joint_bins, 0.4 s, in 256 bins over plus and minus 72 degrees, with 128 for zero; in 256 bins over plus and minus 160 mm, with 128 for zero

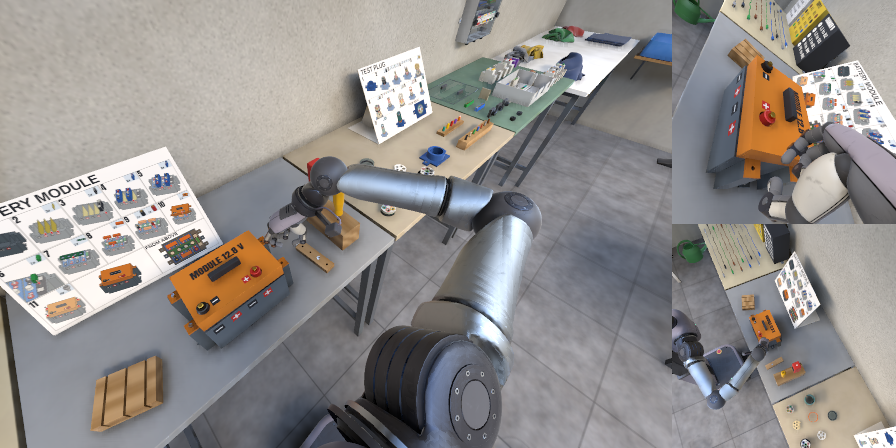R joints 127 92 53 118 -75 -57 -28, 420 -256 166, 0 1 -100, 66 75 1, 10, tips 14 23 90, 15 55 91, 5 36 62, -8 34 55. Torso joints 823. Base. Head -48 49. Camera 102 -61 644, 44 -49 -75, -75 -66 0

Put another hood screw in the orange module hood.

120 139 120 126 88 143 173 31 128 128 128 128 128 128 128 128 128 128 128 128 128 128 128 128 128 128
